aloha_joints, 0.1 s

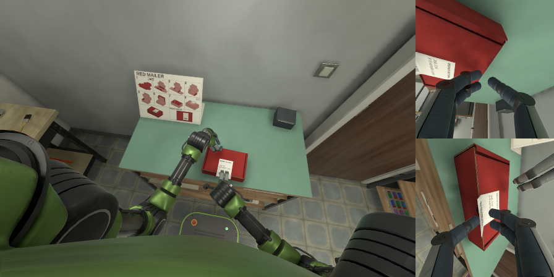R joints -53 -20 112 -9 -86 55, 355 -26 101, 77 -2 -64, 64 -2 77, 15, tips 0 -17 145, 12 16 146, -12 16 146. L joints -18 -4 99 -4 -47 -135, 522 24 114, 14 -46 -88, 97 25 3, 10, tips 0 14 146, 12 -14 147, -12 -13 147. Torso joints 796. Base. Camera 97 11 935, 48 8 -87, 17 -99 0
[-0.321, -0.062, 1.733, -0.073, -0.816, -2.359, 0.08, 0.000, 0.014, 0.146, 0.012, -0.014, 0.147, -0.012, -0.013, 0.147, -0.933, -0.357, 1.962, -0.149, -1.504, 0.963, 0.12, 0.000, -0.017, 0.145, 0.012, 0.016, 0.146, -0.012, 0.016, 0.146, 0.796, 0.000, 0.000, 0.000]

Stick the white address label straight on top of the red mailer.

[-0.321, -0.062, 1.733, -0.073, -0.816, -2.359, 0.08, 0.000, 0.015, 0.146, 0.012, -0.014, 0.147, -0.012, -0.013, 0.147, -1.009, -0.374, 1.912, -0.249, -1.403, 1.071, 0.12, 0.000, -0.017, 0.145, 0.012, 0.015, 0.146, -0.012, 0.015, 0.146, 0.796, 0.000, 0.000, 0.000]
